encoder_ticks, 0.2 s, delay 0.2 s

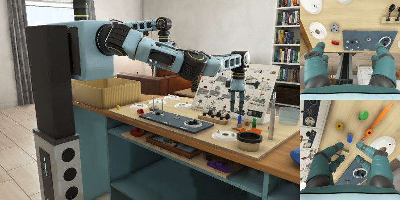R joints 56 48 -44 58 -118 93 -30, 553 -450 965, 0 1 -100, -87 -50 0, 27, tips 19 -22 131, 19 22 131, -19 22 131, -19 -22 131. L joints 99 0 -88 69 -82 94 -20, 475 -70 1124, 0 0 -100, 0 -100 0, 112, tips 19 66 131, 19 -66 131, -19 -66 131, -19 66 131. Torso joints 788. Base. Camera -540 -1048 1292, 66 71 -23, 73 -68 -2
2684,2596,1544,2713,702,3109,1711,27,19,-22,131,19,22,131,-19,22,131,-19,-22,131,3172,2044,1041,2835,1111,3123,1819,112,19,66,131,19,-66,131,-19,-66,131,-19,66,131,788,0,0,2048

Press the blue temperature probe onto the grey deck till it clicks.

2656,2571,1530,2670,693,3051,1699,28,19,-22,131,19,22,131,-19,23,131,-19,-22,131,3172,2044,1041,2835,1111,3123,1819,112,19,66,131,19,-66,131,-19,-66,131,-19,66,131,788,0,0,2048
